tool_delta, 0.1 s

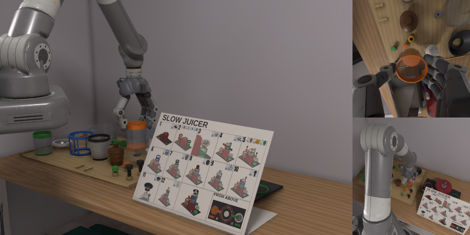R -155 399 1649, 0 100 1, 79 -1 62, 73, tips 0 -48 175, 30 38 177, 0 48 178, -30 39 177. Base. Camera 595, 0 22 97, 100 2 0

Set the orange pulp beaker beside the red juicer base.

R453545501500500481485t500515498i500495499m500485498r500493499
